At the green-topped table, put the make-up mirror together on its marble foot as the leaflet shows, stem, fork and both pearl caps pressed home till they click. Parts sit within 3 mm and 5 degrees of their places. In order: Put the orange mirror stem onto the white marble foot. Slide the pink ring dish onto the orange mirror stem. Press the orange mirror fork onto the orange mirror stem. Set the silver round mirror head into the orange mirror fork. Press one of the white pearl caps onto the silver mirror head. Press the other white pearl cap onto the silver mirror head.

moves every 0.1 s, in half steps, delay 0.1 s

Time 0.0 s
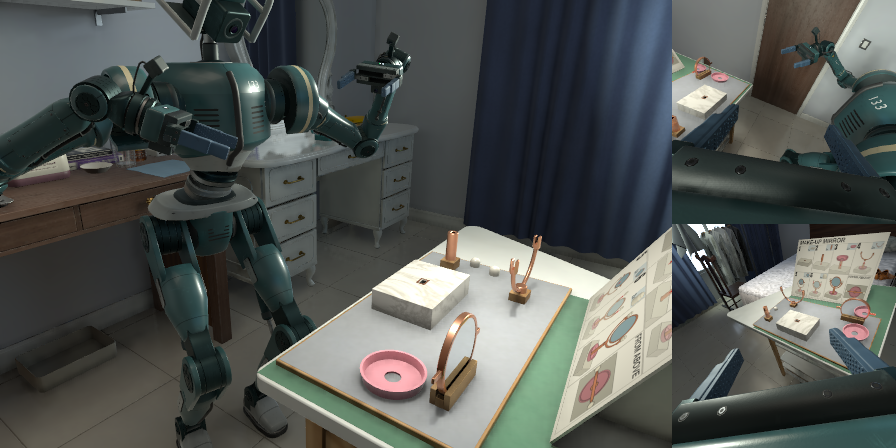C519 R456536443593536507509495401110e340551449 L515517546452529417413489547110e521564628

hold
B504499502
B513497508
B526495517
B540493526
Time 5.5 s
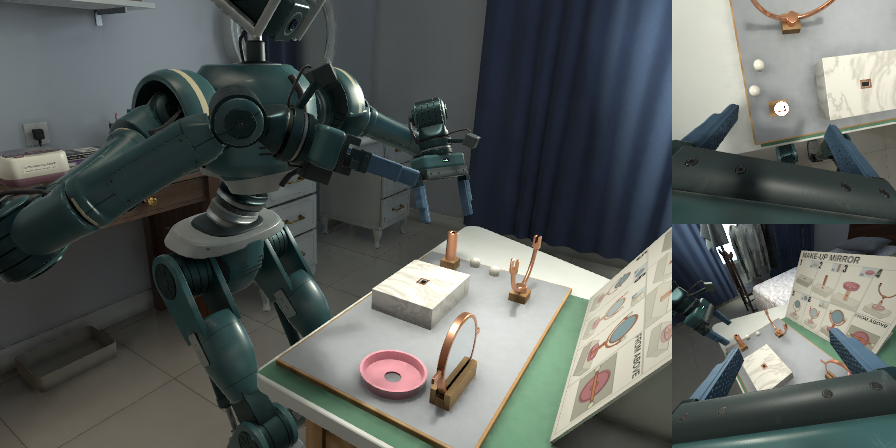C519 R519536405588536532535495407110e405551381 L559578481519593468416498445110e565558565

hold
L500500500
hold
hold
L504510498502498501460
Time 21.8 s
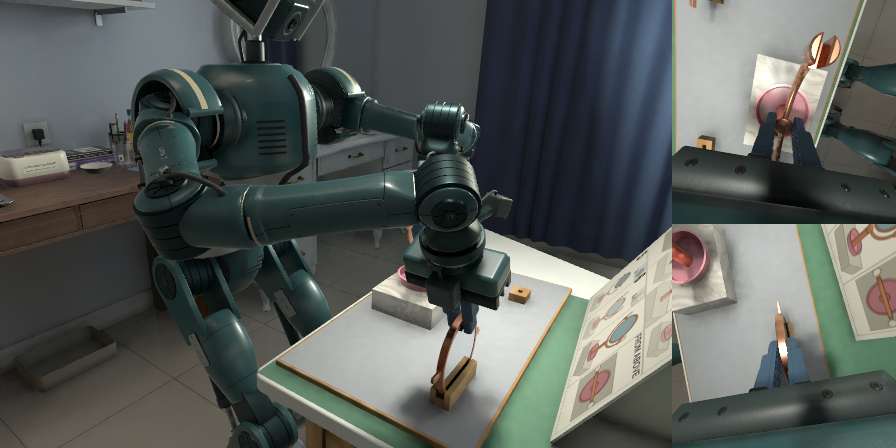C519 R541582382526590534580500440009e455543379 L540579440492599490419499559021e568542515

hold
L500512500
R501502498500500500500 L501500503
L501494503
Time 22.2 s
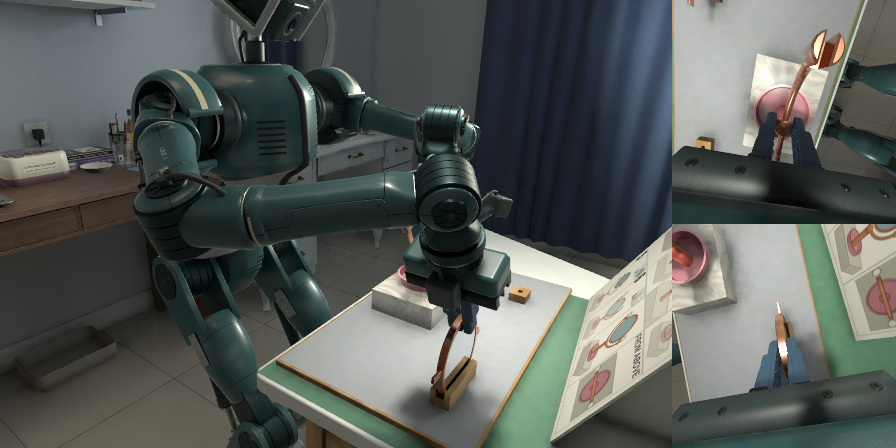C519 R541582382525590535580501440009e455543379 L540579440492599490419499559020e568543515

L502488501
L502486501
hold
hold
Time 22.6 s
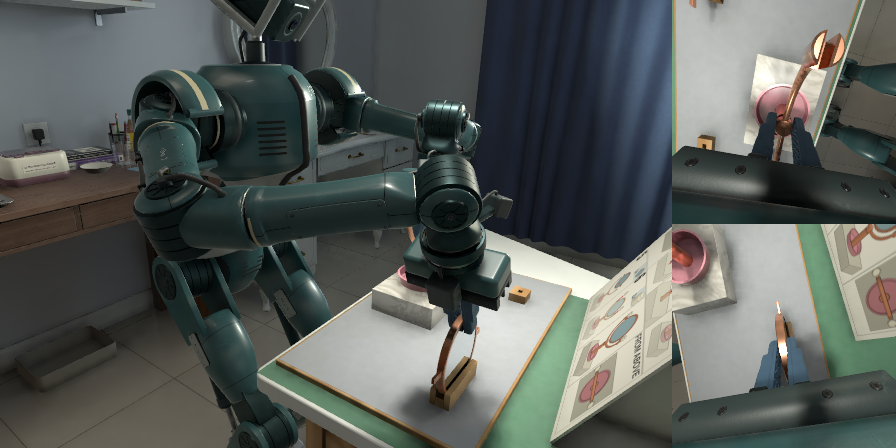C519 R541582382526590535580501440009e455543379 L540578440491599490419499559020e568542515

hold
L502496501
L502490501
L502482501
L500478500
L498482499
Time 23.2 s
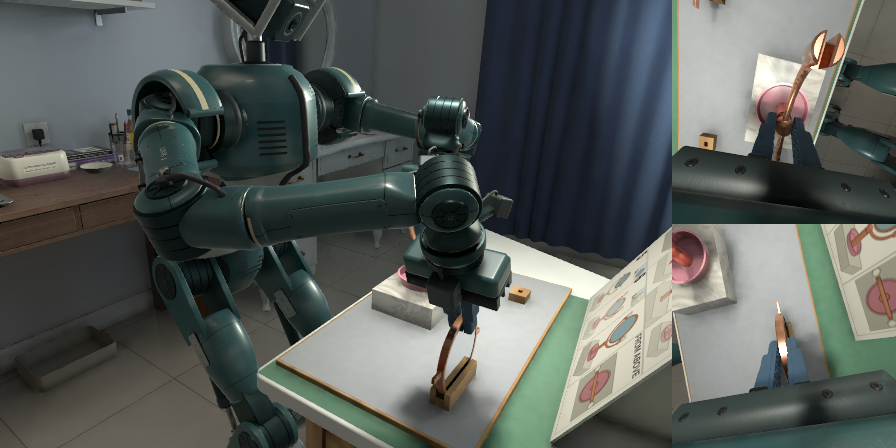C519 R541582382526590535580501440009e455543379 L540576440491599490419499559020e568541514

L500488500
L500494500
hold
hold
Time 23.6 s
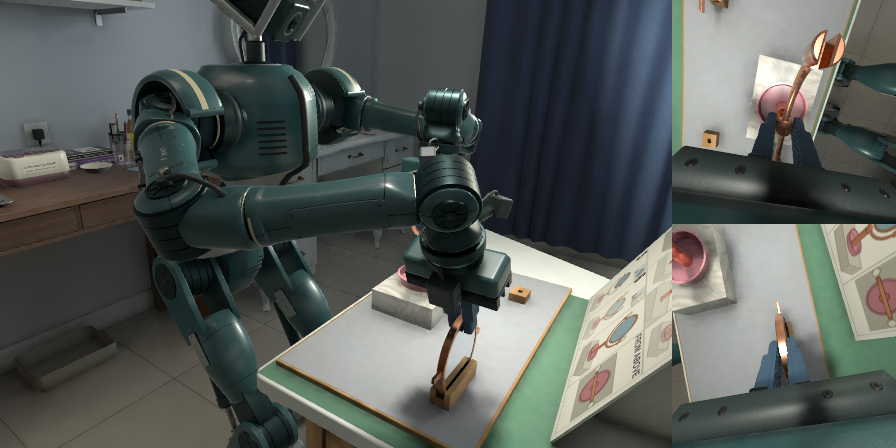C519 R541582382526590535580501440009e455543379 L540573440491599490419499559020e568539514

hold
L500504500
L500510500498500499500
L500518500
L499520497498500499500
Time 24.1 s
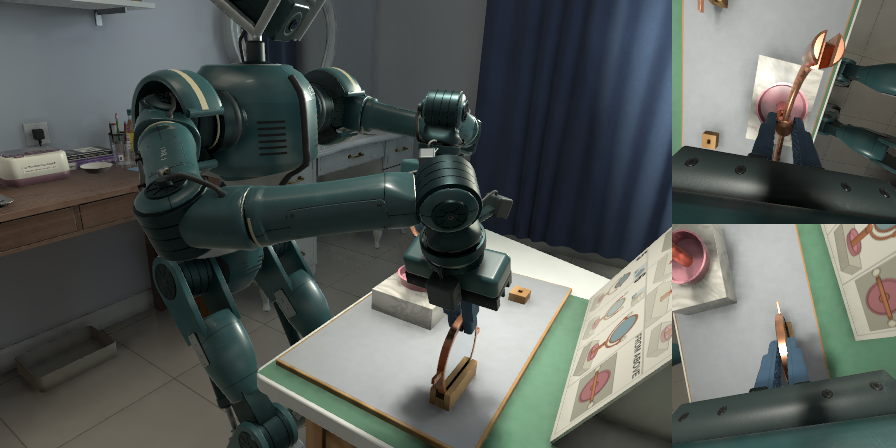C519 R541582382526590535580500440009e455543379 L540574440492599490419499559020e568539514

L499520497
L500520500
L502516501
L500512500500500500514
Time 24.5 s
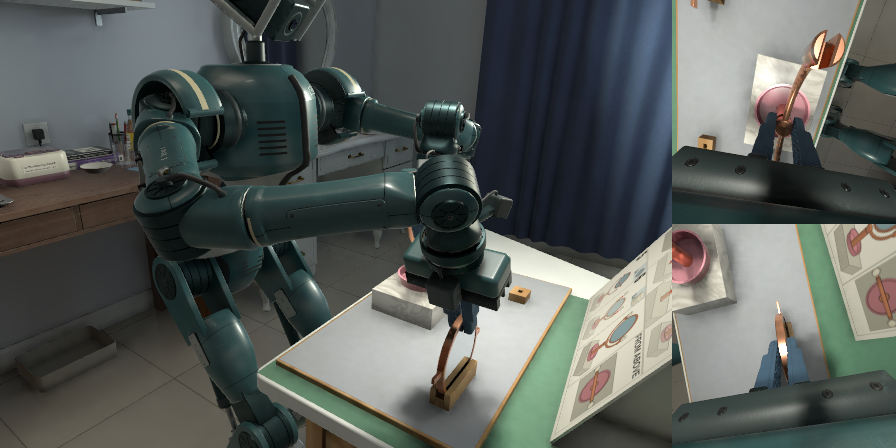C519 R541582382526590535580500440009e455543379 L540578440492599489419500559020e568542515

hold
hold
L500500500
L500498500
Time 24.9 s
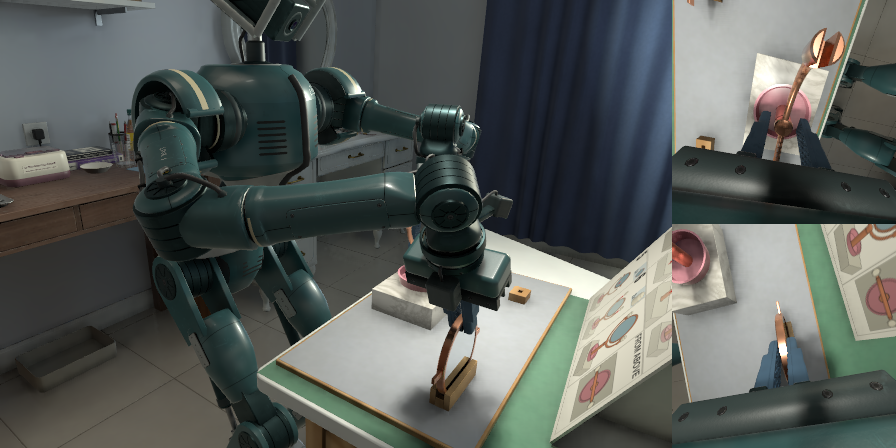C519 R541582382526590535580500440009e455543379 L540579440492599489419500559034e568542515

L500492500
L500484500501500498500
L502478501509500494500
L503480502516500489500e493464470
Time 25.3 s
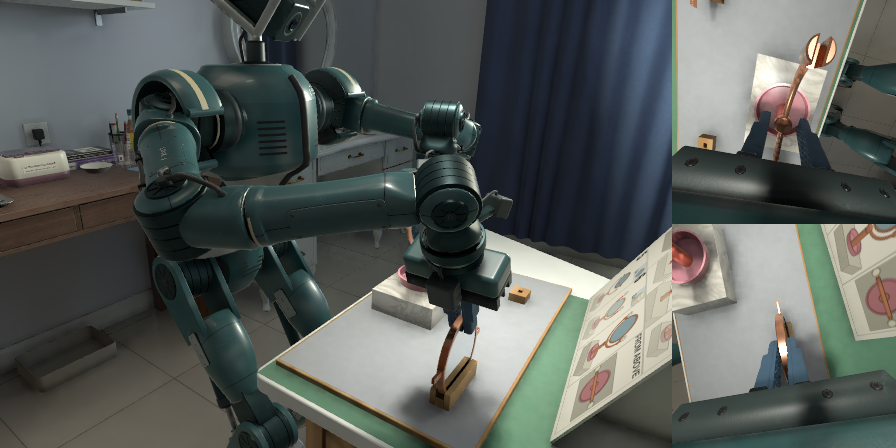C519 R541582382526590535580500440009e455543379 L540577440493599490419500559034e568541515

L503488502516500489500e494460472
L503498502514500490500e493468477
hold
hold
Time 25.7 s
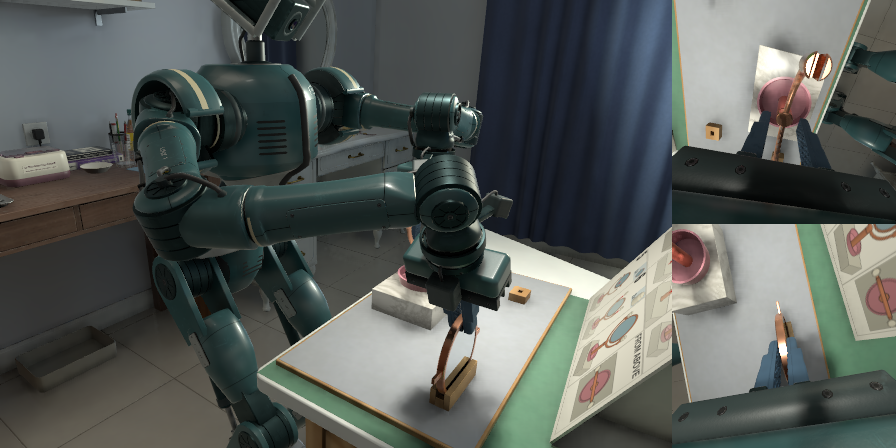C519 R541582382526590535580500440009e455543379 L540575441500600501419500559034e567535510

hold
L500500500500500500466
hold
hold
hold
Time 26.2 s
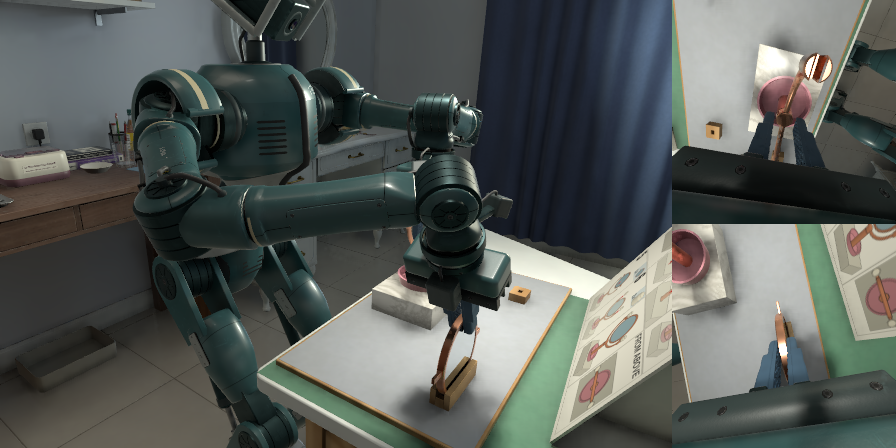C519 R541582382526590535580500440009e455543379 L540575441501600501419500559021e567534509

hold
hold
hold
hold
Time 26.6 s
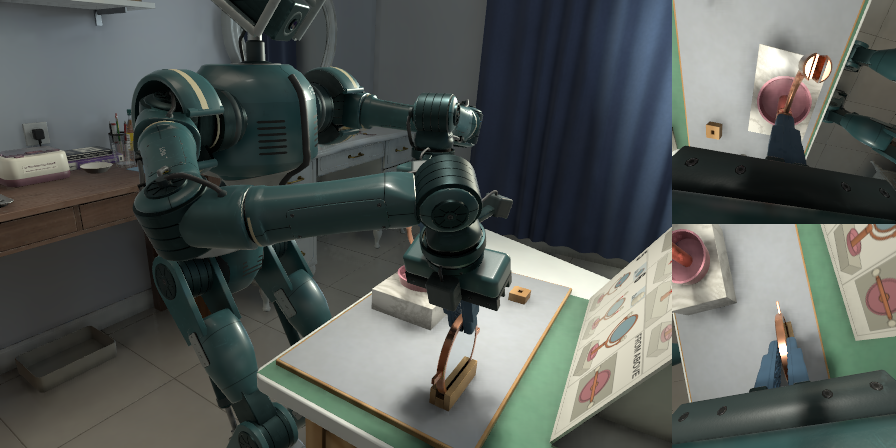C519 R541582382526590535580500440009e455543379 L540575441501600501419500559000e567534509

L500504500
L500510500
L500518500
L500522500
L500530500
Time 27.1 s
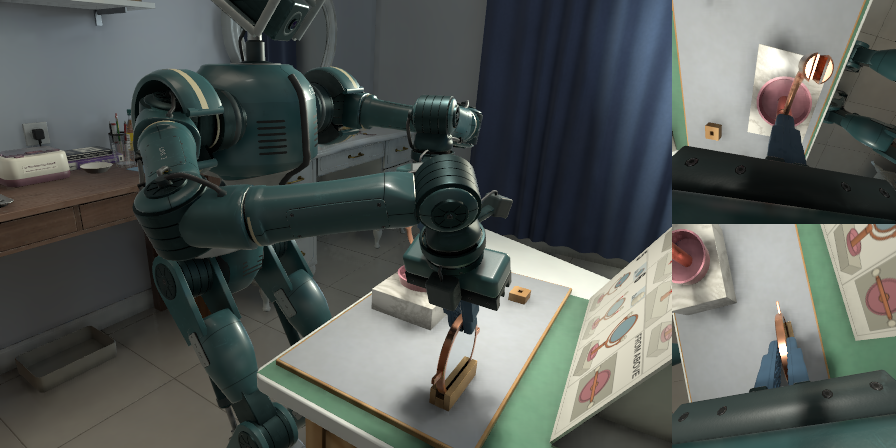C519 R541582382526590534580500440009e455543379 L540576441501600501419500559000e567535509

L500536500
L500538500
hold
L500534500
L500524500
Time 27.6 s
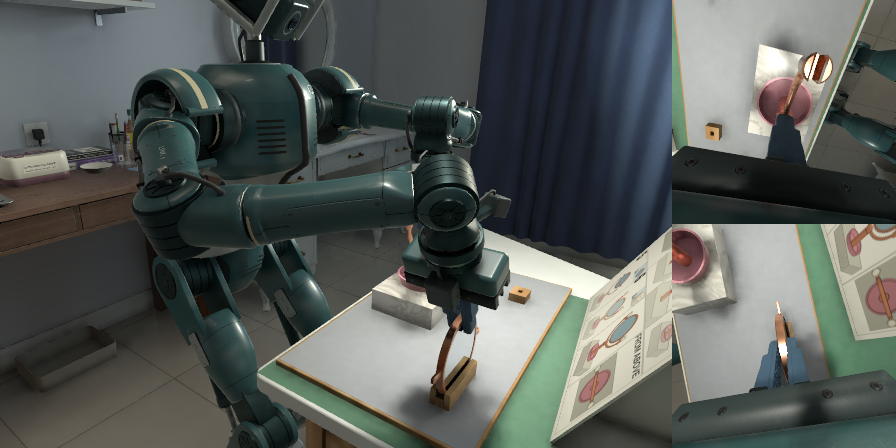C519 R541582382526590534580500440009e454543379 L540576441501600500419501559000e567535509

L500514500
L500504500
L500500500500500500528
hold
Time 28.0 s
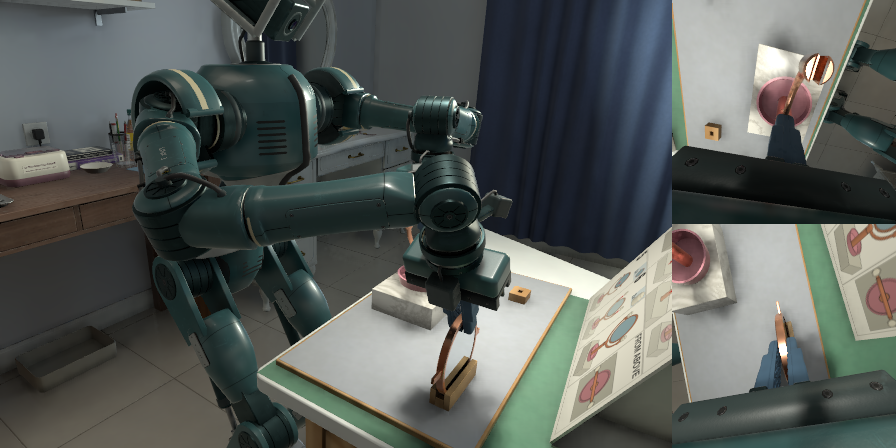C519 R541582382526590534580500440009e455543379 L540576441501600501419500559000e567535509

hold
hold
hold
hold
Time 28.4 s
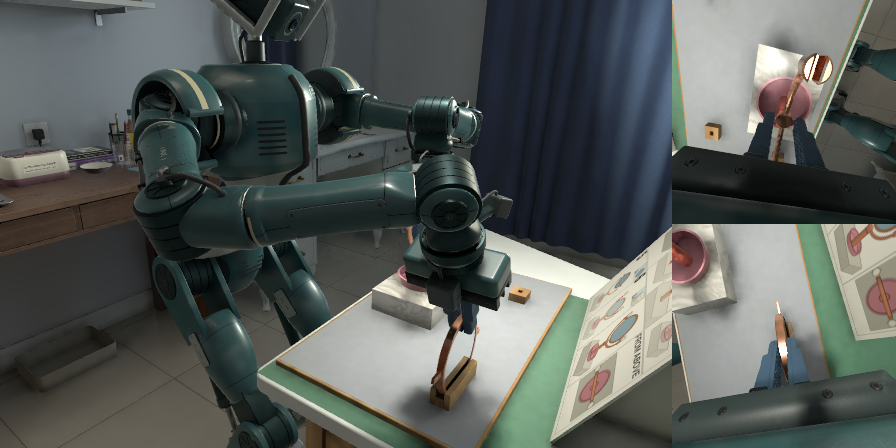C519 R541582382525590535580501440009e455543379 L540576441501600501419500559028e567535509

L500502500
L500508500
L500512500
L500514500
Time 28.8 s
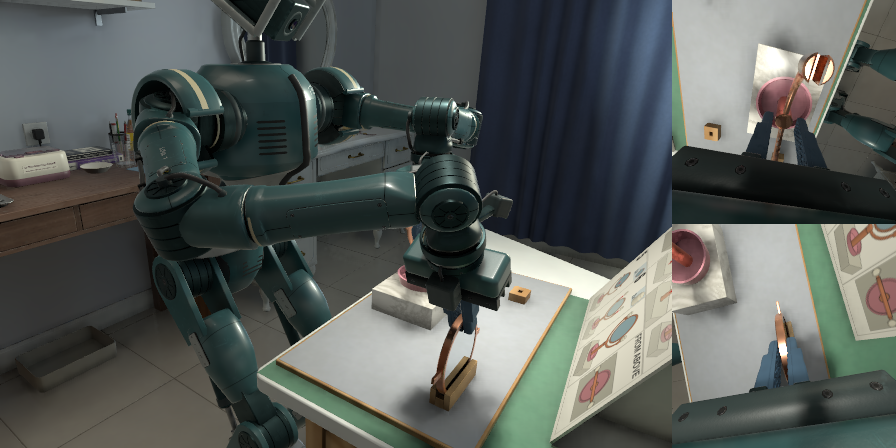C519 R541582382525590535580501440009e455543379 L540577441501600501419500559028e567535509

L500512500
hold
hold
L501500498500500500472
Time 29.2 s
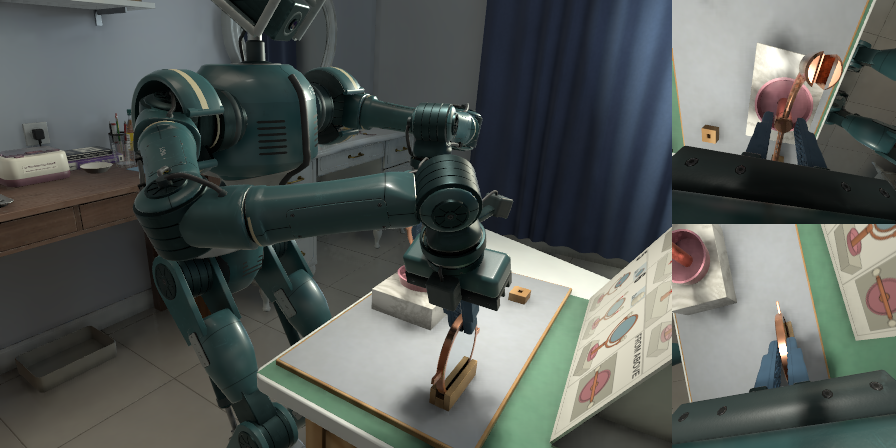C519 R541582382525590535580501440009e455543379 L540579441501600501419500559028e567536509

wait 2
L500500500
hold
L500498500
hold
L500496500
L500494500
hold
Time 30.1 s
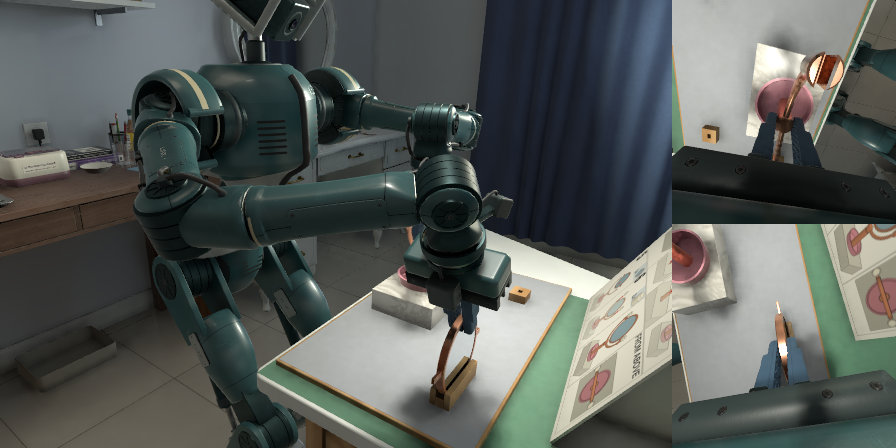C519 R541582382525590535580501440009e455543379 L540579441501600501419500559020e567536509

hold
L500494500500500500514
hold
hold
hold
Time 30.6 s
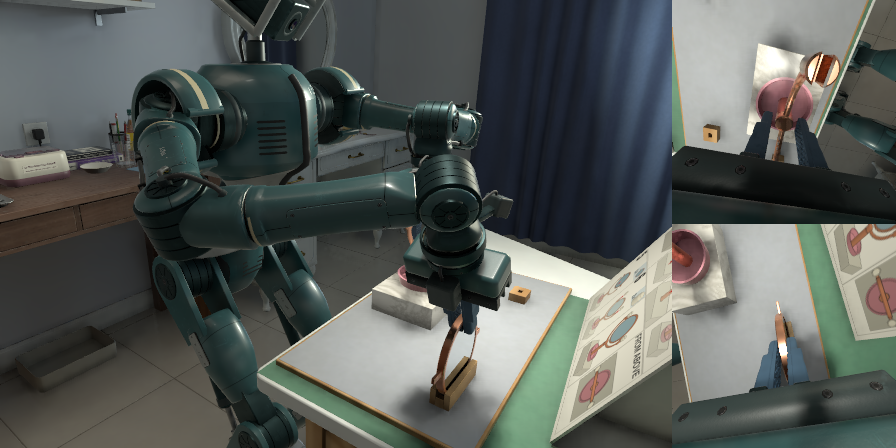C519 R541582382526590534580500440009e455543379 L540578441501600501419500559034e567535509

L500494500
L500480500e501482498
L500456500e502454497
Re502504501 L500430500499498502500e503436499
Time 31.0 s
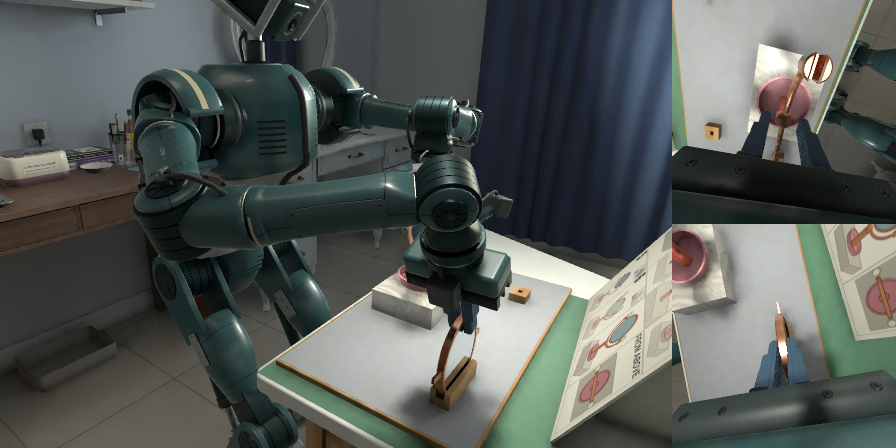C519 R541582382526590534580500440009e455543379 L540575441501600501419500559034e567534509

R500498500 L514420490494490501504e500436500
R500492500 L536426468488478504500e499452502
R500474500 L560456464485472505500
R500452500 L578492478482468506500
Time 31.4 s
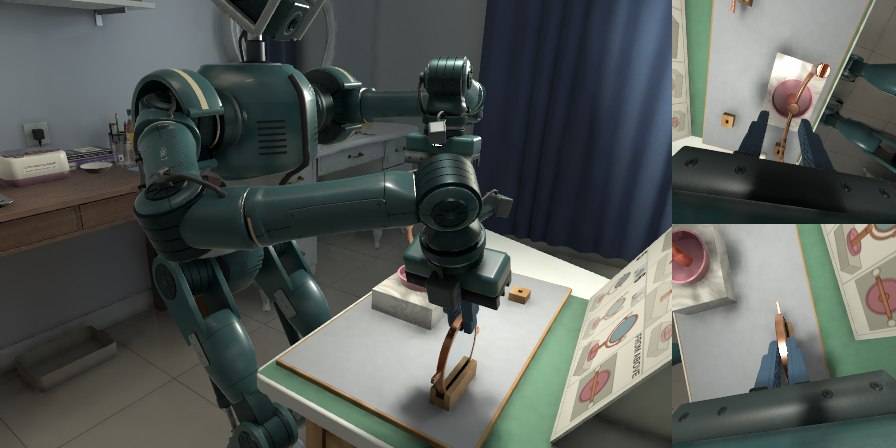C519 R541581381525590534580501440009e455544379 L545560437499600495414502550038e567522509

R504436517 L584524510481468504500
R506426546 L576544545481470504500
R512426576501498498500 L564550571481472504500
R514432591 L557550583482472506500
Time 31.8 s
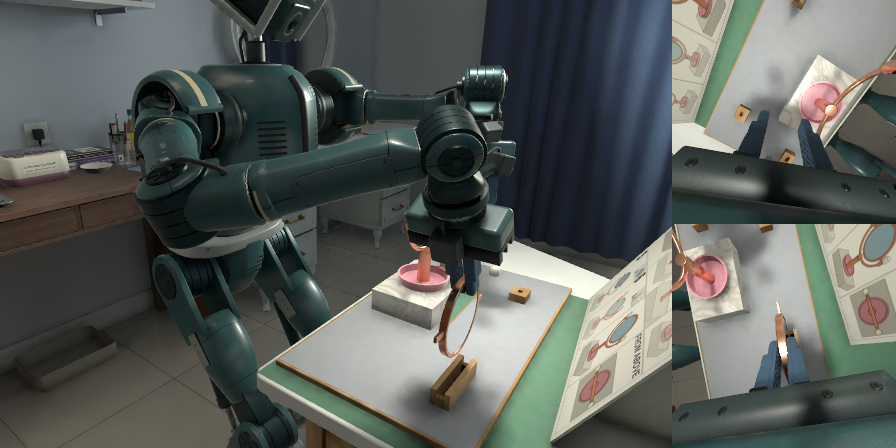C519 R542568387526590534580500440009e456539379 L561565441499598482405504530038e572526521

R514440598 L554550583485474505500
R515444601503500499500e525476509 L551552584485474505500
R515446601 L551552584485474505500
R514448603 L551552584485474505500
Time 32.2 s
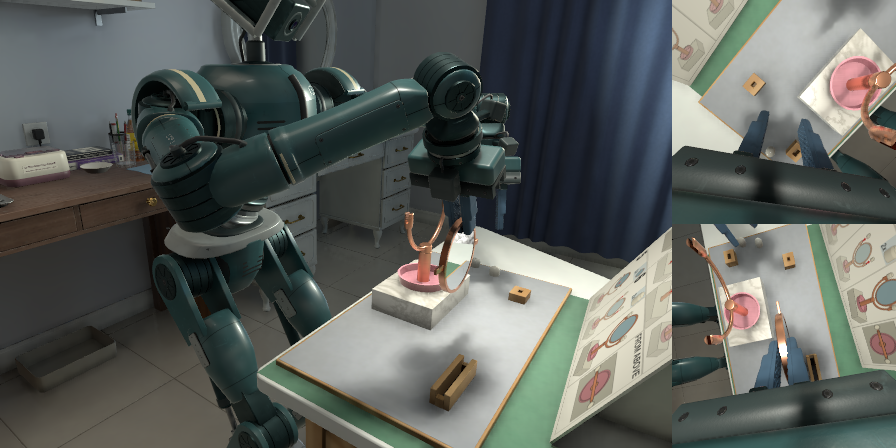C519 R545555408526590536580500440009e460535380 L572576459500595470401503510038e574534546

R511448603501500498500 L551556574486476503500
R507448603 L545558561488480504500
R488458599 L531552538491486504500
R463476590503500499500 L514538511
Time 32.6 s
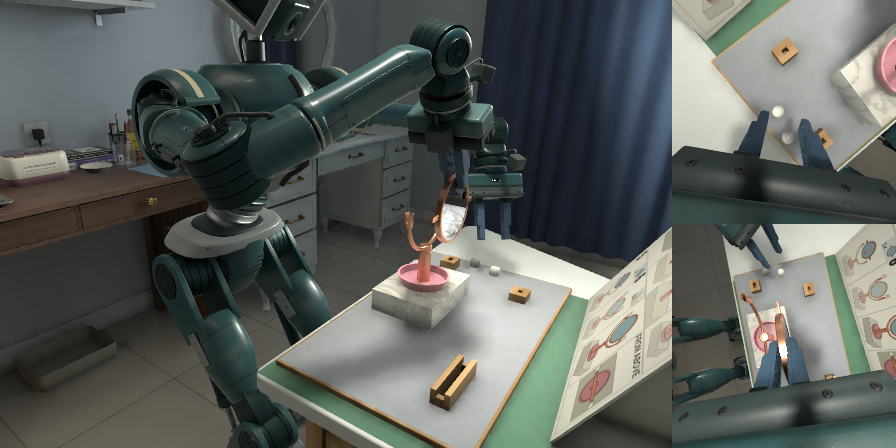C519 R547545429527589536580500440009e468529384 L582588473503592462400501494038e570539567

R455496564 L502524497
R471510531 L499510494501500498500
R490514508
hold
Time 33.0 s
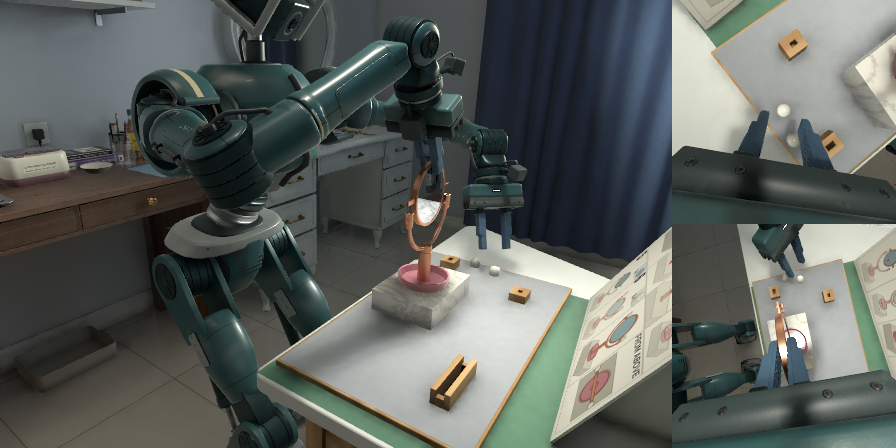C519 R540544441527589537580500440009e469529384 L583592473504592461400501492038e568541569

hold
hold
R503500502501500498500 L500510496
R505502503 L500520493499498502493
R503506502 L501534487
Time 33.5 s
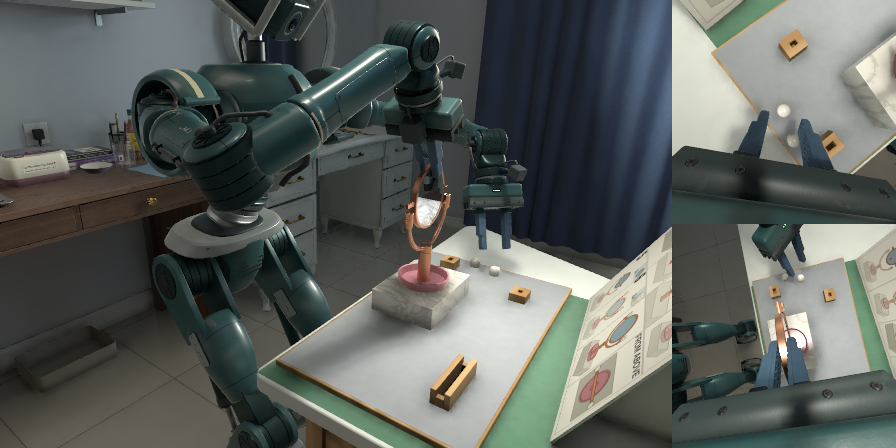C519 R540545441527589537580500440009e469530384 L583592473504592461400501492038e569541569

R502508501 L502542482
R500510500 L499542483499500502500
R498514499 L500530486
R498518499 L500520493
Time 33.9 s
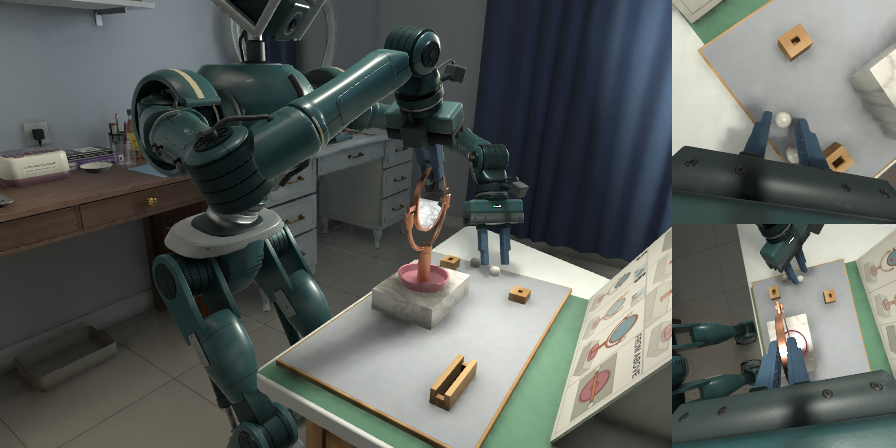C519 R541547441528588537580500440009e469531384 L583600470503592460400500491031e569545566

R500520500 L500512496500500500469
R500516500 L501506498
R500510500
L500500500
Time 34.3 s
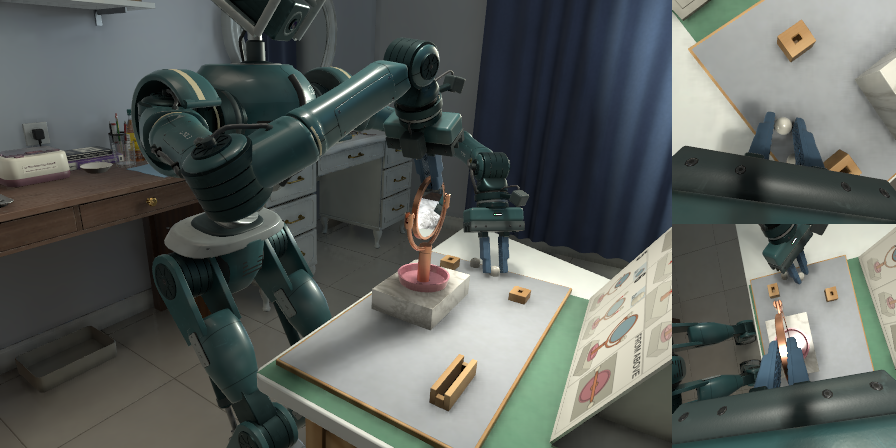C519 R541550441528589537580500440009e468533384 L583603469503592460400499491020e569546565

hold
R500500500501500498500
hold
hold
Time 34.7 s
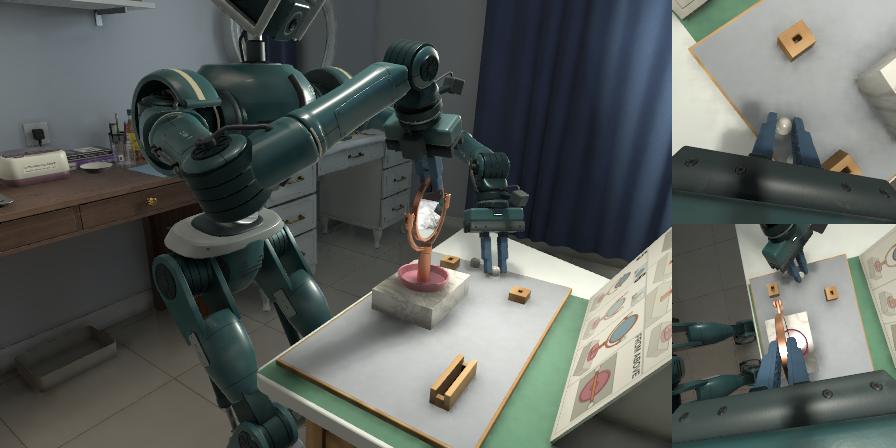C519 R541551441528589537580500440009e468533384 L583603469503592460400499491019e569546565

hold
R500502500500500500517
hold
hold
hold
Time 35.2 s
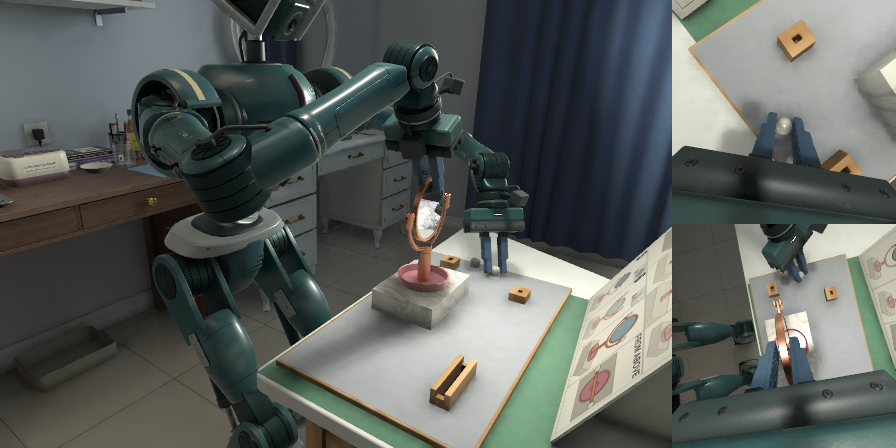C519 R540551441528589537580500440020e468533384 L583603469503592460400499491019e569546565

hold
hold
R498492496 L500492500
R494478491 L500478500
R475466475500504500500 L500454500
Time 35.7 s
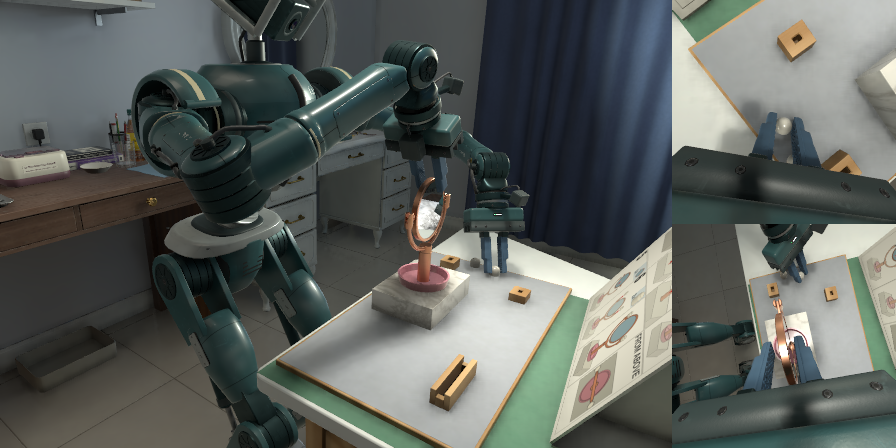C519 R540551441528589537580500440026e467533384 L583603469503592460400499491019e569546565

R448462458500510500500 L500428500500502500500
R423468445499518502510 L497406498501508498500
R413478439498522503500 L491394492501514498500e511458490
R410486437498524503500 L479398477500520500500
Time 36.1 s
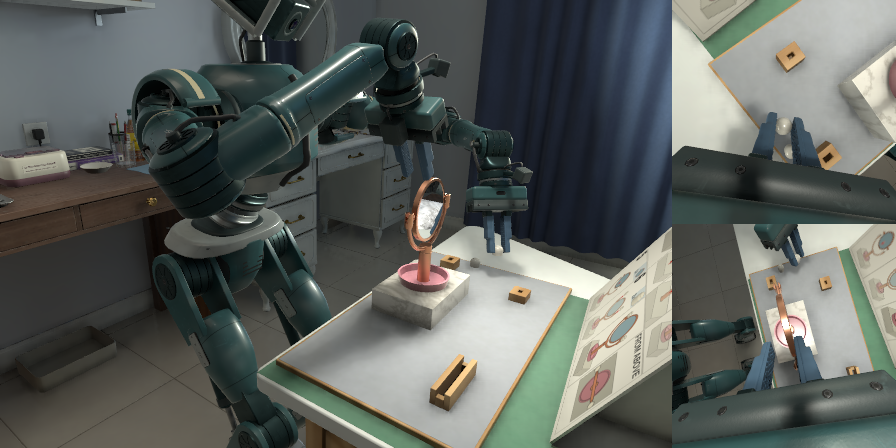C519 R531543433531589535576500435029e458530379 L583589469502592460400500493019e570541565

R407492437498524503500 L459412456500522500500
R406494439498524503500 L440428437500522500500
R408494440498524503500 L431442426500520500500
R421494449498522503500 L428452422500520500500
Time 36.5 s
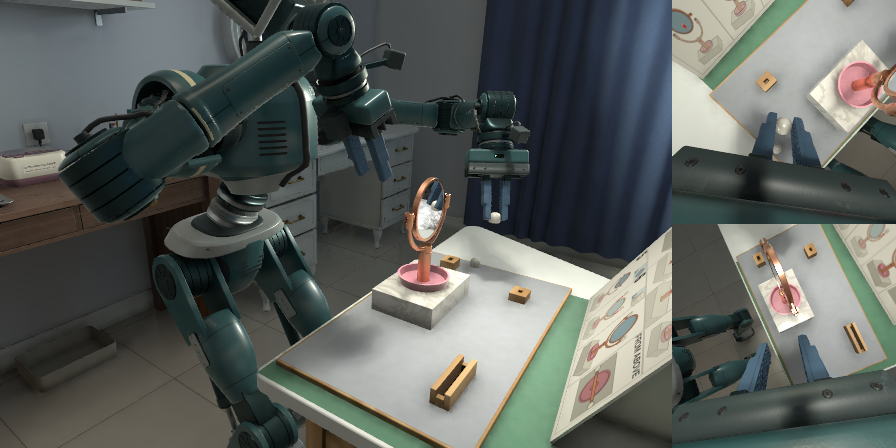C519 R512541420535590528563500422036e437530373 L575570460497592460400500508019e573535556

R443496462501516503500 L428456420500520500500
R469498478501508503500 L428456420500518500500
R487500490 L428458420499518502500
L427458421499520502500
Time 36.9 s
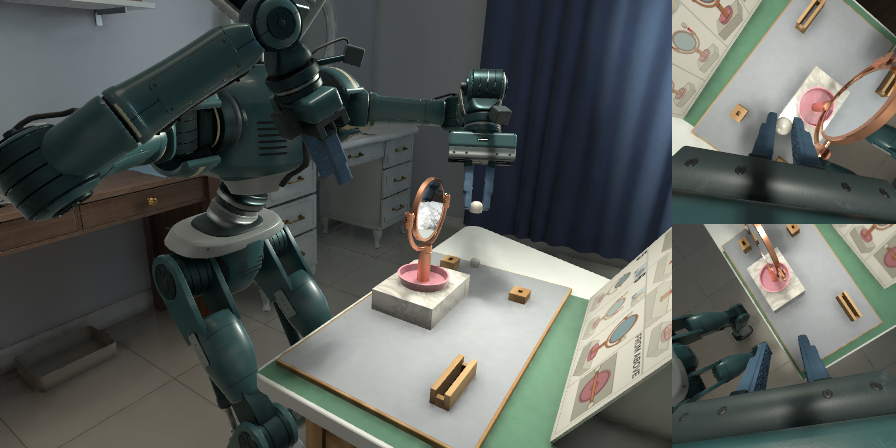C519 R500540412537590523553500415036e421529373 L560560444491592461402500522019e574531537

L425458423498520499500
L418458430498520499500
L408460443500522500500
L415478470499520502500
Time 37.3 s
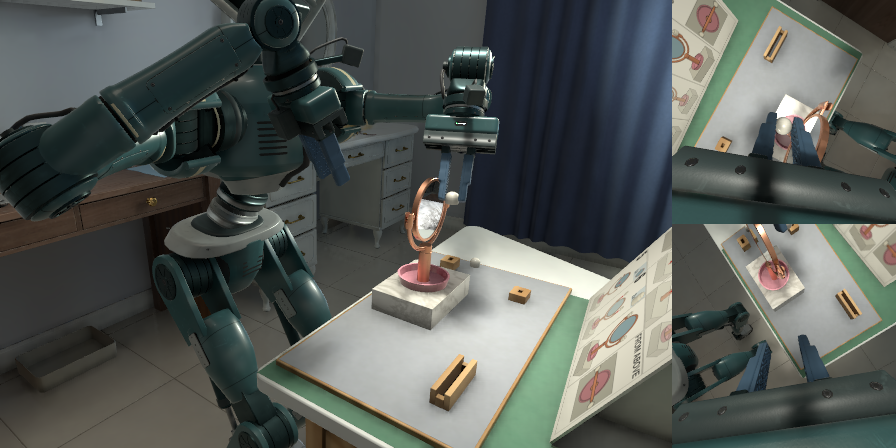C519 R499540411536590523554500416036e421529373 L544552428485592463407500536019e570526517

L430508506497516501500
L455528524499510502500
L481528516
L495518504
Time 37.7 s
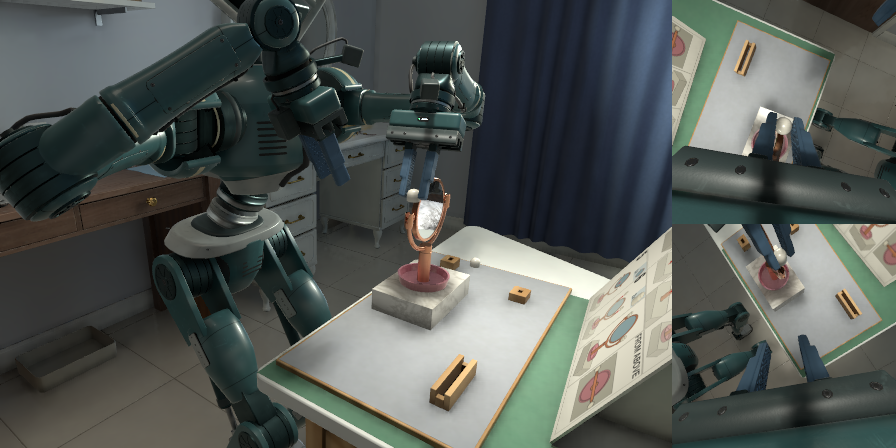C519 R499540411536590523554500416036e421529373 L530551426481591464412500547019e568525511

L500510500
hold
hold
hold
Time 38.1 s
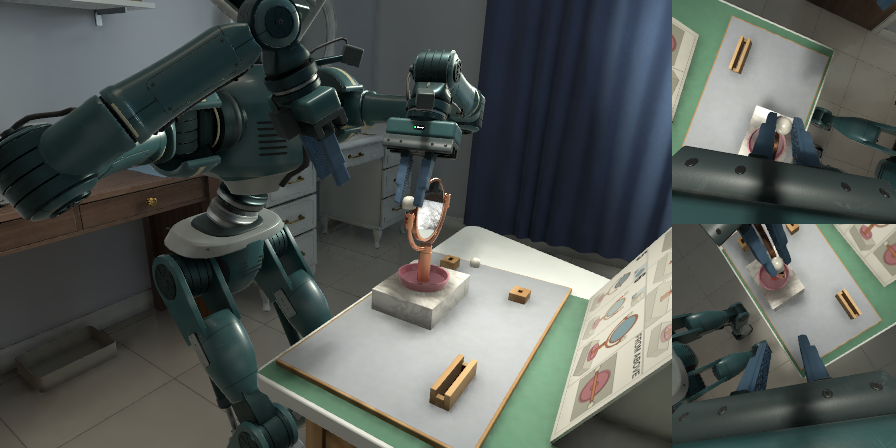C519 R499540411536590523554500416036e421529373 L529554426480591465412499547019e568527512

L502500497501500498500
L503500492
L501504494
L499510497
L500514500
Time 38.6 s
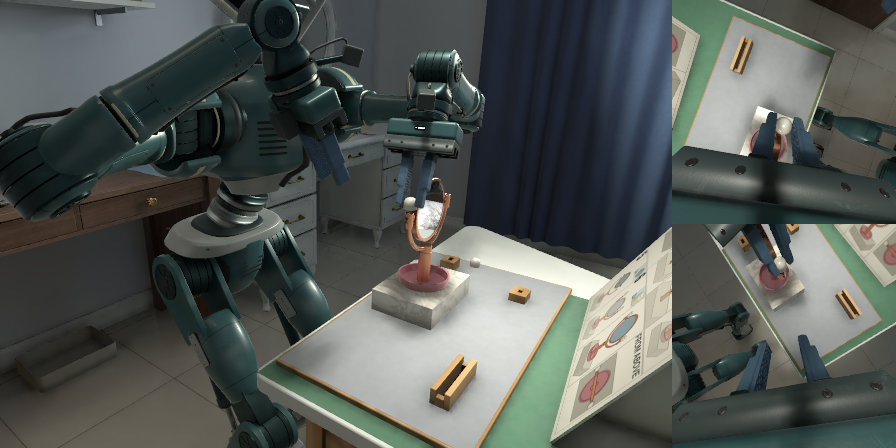C519 R499540411536590523554500416036e421529373 L529554425481592465412499547019e568527511

L500516500
L498518499e502500501
L498520499e500500500
L499518497e500504500
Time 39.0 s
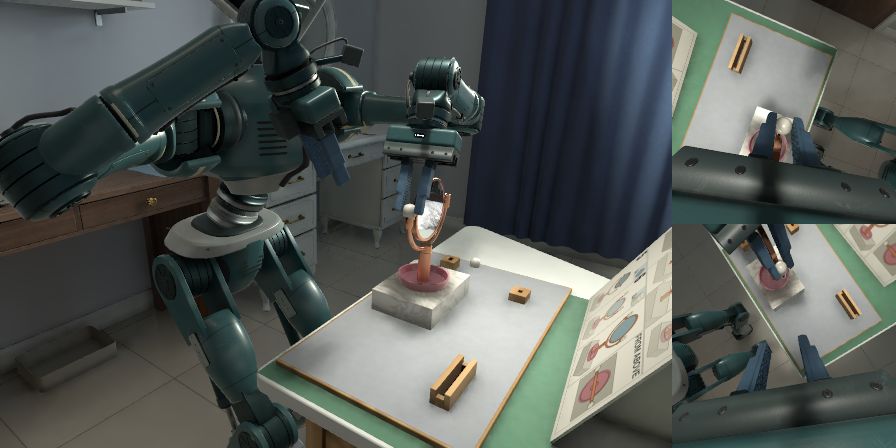C519 R499540411536590523554500416036e421529373 L529557425481592465412500547019e568528511

L499522497e500512500
Re497492501
hold
L501514498
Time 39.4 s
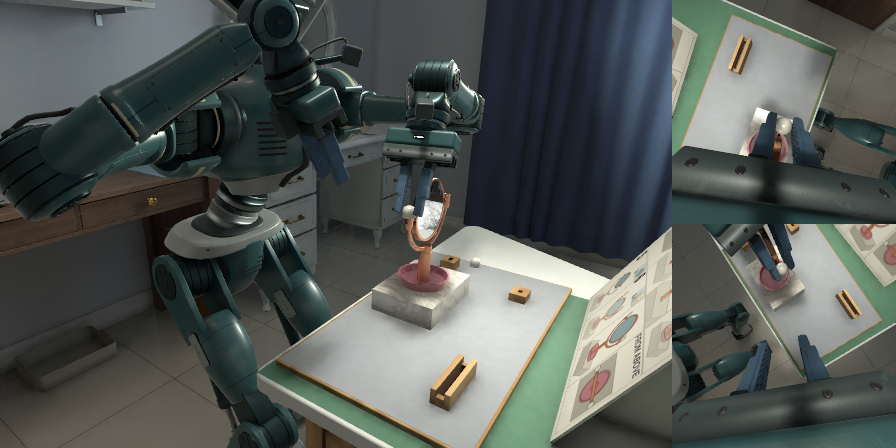C519 R499540412536590523554500416036e421529373 L529557425481591464412500547019e568528511

L502506501
L502500501
L502494501
hold
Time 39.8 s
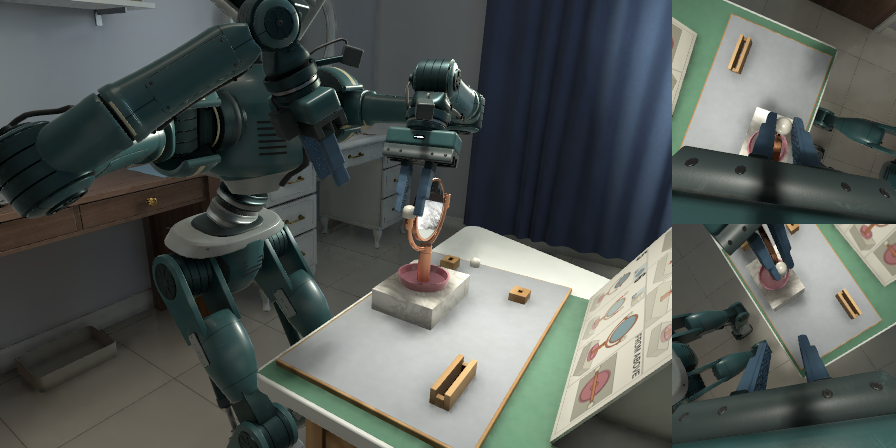C519 R499540411536590523554500416036e420529373 L529557425481591465412500547019e568527512

hold
L500494500500500500513
hold
hold
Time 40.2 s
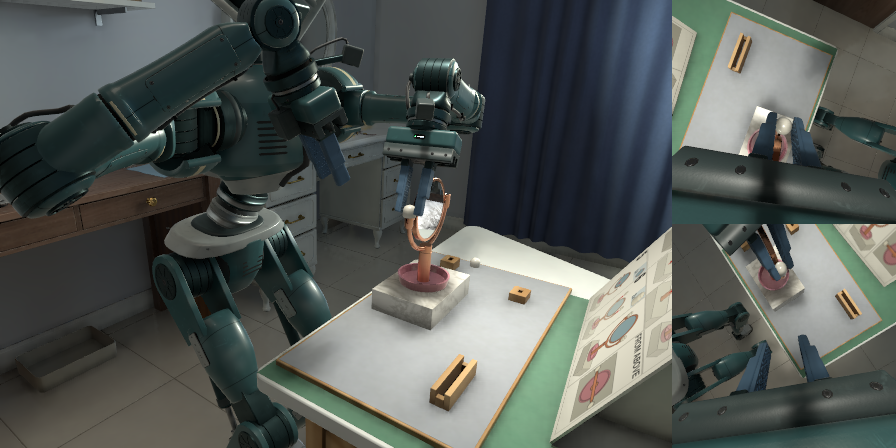C519 R499540411536590523554500416036e420529373 L529557425481592465412499547023e568527511

hold
L502500501
L504488505
L507472511
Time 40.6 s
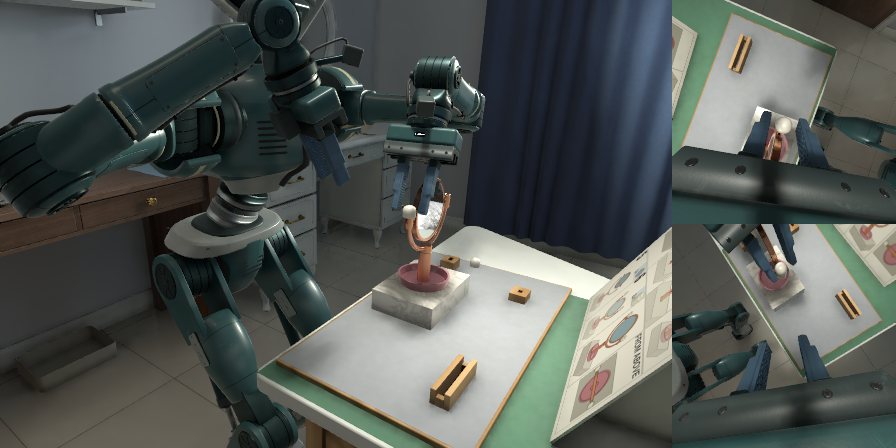C519 R499540411536590523554500416036e420529373 L529556426481592465412499547032e568527511

L511448521500498500500
L518430528501492498500
L522422533501480498500
L525428535500468500500
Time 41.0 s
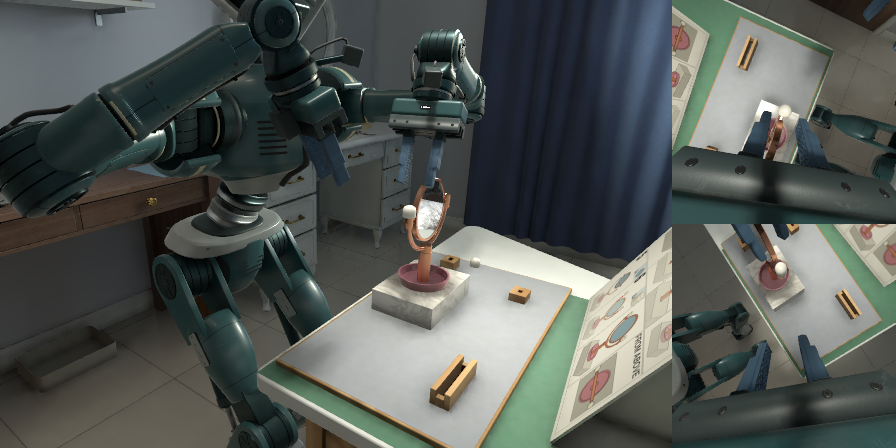C519 R499540411536590523554500416036e420529373 L532545430483592465410500544032e569522514

L531454541500462500500
L537484547500462500505
L543510553502462501500
L548526556502460501500
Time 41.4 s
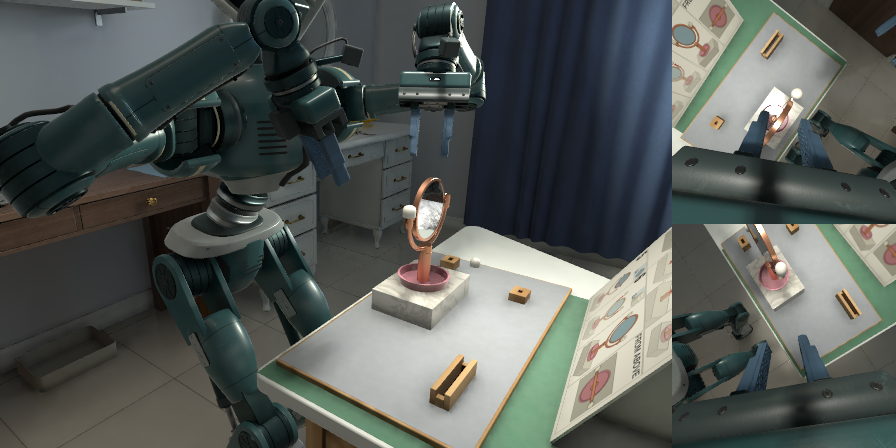C519 R499540411536590523554500416036e420529373 L539537439493592461402500518037e571515522

L550538559502460501500
L551544562500462500500
L552546563501462498500
L552548563503462499500
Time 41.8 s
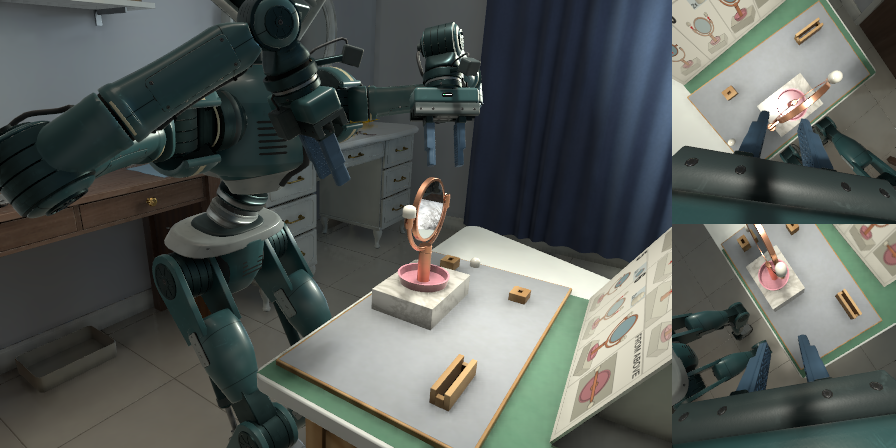C519 R499540411536590523554500416036e420529373 L549544452504592460401500490037e574519537

L552548563502462501500
L552548563500460500500
L551550562500460500500
L549554561502462501500
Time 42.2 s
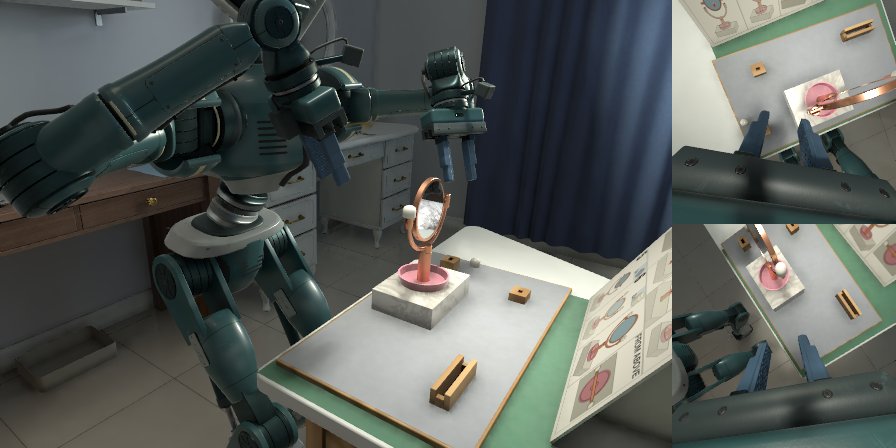C519 R499540411536590523554500416036e420529373 L560555465515592464407500462037e574524552

L547556557502462501500
L543562553503462499500
L537572547501462498500
L531580538500462500500
